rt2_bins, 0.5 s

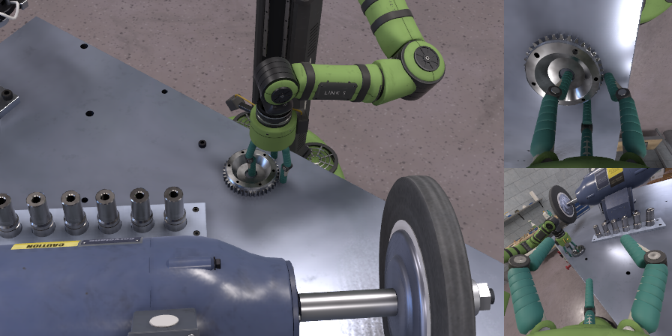R 409 -128 239, 54 84 -7, 84 -53 12, 102. L 434 299 13, 0 0 -100, -94 -34 0, 56. Camera 1310 812 1237, -54 -34 -77, -56 82 3

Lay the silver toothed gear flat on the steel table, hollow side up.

0 128 128 128 128 128 128 0 129 127 139 128 128 128 157
